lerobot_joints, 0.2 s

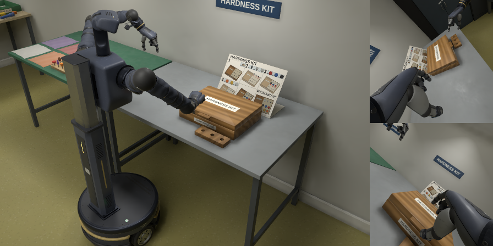R joints 45 133 -88 133 44 34 35, 318 -401 205, 52 25 -82, 74 35 58, 49, tips 15 3 125, 15 91 125, 6 44 74, -10 40 66, -21 39 59. L joints 117 46 -85 118 108 -66 6, 424 68 358, 10 4 -99, -37 93 0, 49, tips 15 -3 124, 15 -90 126, 7 -43 74, -10 -40 66, -21 -39 60. Torso joints 667. Base. Camera -859 -1468 1123, 60 59 -55, 69 -72 -1
{"right_j1.pos": 44.7, "right_j2.pos": 133.1, "right_j3.pos": -88.0, "right_j4.pos": 133.0, "right_j5.pos": 43.6, "right_j6.pos": 34.0, "right_j7.pos": 34.7, "right_grip.pos": 51, "right_thumb_x.pos": 15.2, "right_thumb_y.pos": 2.8, "right_thumb_z.pos": 124.5, "right_index_x.pos": 15.1, "right_index_y.pos": 90.9, "right_index_z.pos": 125.1, "right_middle_x.pos": 6.4, "right_middle_y.pos": 43.6, "right_middle_z.pos": 74.4, "right_ring_x.pos": -9.9, "right_ring_y.pos": 40.0, "right_ring_z.pos": 66.2, "right_little_x.pos": -21.0, "right_little_y.pos": 39.2, "right_little_z.pos": 59.3, "left_j1.pos": 116.6, "left_j2.pos": 46.4, "left_j3.pos": -84.7, "left_j4.pos": 117.7, "left_j5.pos": 108.0, "left_j6.pos": -66.1, "left_j7.pos": 6.2, "left_grip.pos": 51, "left_thumb_x.pos": 14.9, "left_thumb_y.pos": -2.7, "left_thumb_z.pos": 124.5, "left_index_x.pos": 15.0, "left_index_y.pos": -90.4, "left_index_z.pos": 125.5, "left_middle_x.pos": 6.6, "left_middle_y.pos": -43.4, "left_middle_z.pos": 74.2, "left_ring_x.pos": -9.9, "left_ring_y.pos": -40.4, "left_ring_z.pos": 66.2, "left_little_x.pos": -21.3, "left_little_y.pos": -38.6, "left_little_z.pos": 59.7, "t1.pos": 667.2, "forward.pos": 0.0, "left.pos": 0.0, "turn_left.pos": 0.0}

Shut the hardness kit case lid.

{"done": true}
